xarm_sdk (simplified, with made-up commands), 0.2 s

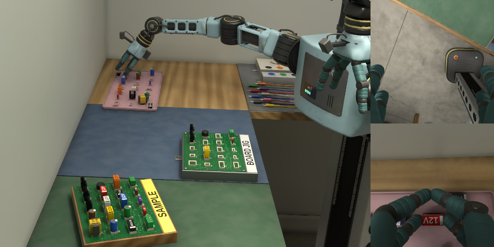R 460 -775 43, 51 -25 -82, -46 -89 -1, 0, tips 19 -8 131, 19 5 131, -19 21 131, -19 -20 131. L 403 401 355, 0 0 -100, 0 -100 0, 112, tips 19 66 131, 19 -66 131, -19 -66 131, -19 66 131. Base. Camera 1200 1217 755, -42 -81 -40, -90 44 5
right.set_servo_cartesian([460.4, -774.8, 42.7, -179.1, -34.7, -28.0])
right.set_gripper_position(0)
right.move_thumb(18.6, -8.0, 130.5)
right.move_index(18.6, 4.9, 130.8)
right.move_middle(-18.6, 20.7, 130.8)
right.move_ring(-18.6, -19.9, 130.9)
left.set_servo_cartesian([402.5, 401.1, 355.3, -180.0, 0.1, 0.0])
left.set_gripper_position(850)
left.move_thumb(18.6, 66.1, 131.1)
left.move_index(18.6, -66.1, 131.0)
left.move_middle(-18.6, -66.1, 131.0)
left.move_ring(-18.6, 66.1, 131.0)
base.move(0.0, 0.0, 0.0)

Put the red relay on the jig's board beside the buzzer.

right.set_servo_cartesian([460.6, -773.1, 69.2, -179.1, -34.6, -28.5])
right.move_thumb(18.6, -5.2, 129.7)
right.move_index(18.6, 1.9, 128.8)
right.move_middle(-18.6, 16.0, 129.4)
right.move_ring(-18.6, -15.2, 129.5)
left.set_servo_cartesian([402.5, 401.2, 355.2, -180.0, 0.1, 0.0])
base.move(-0.1, 0.0, 0.0)
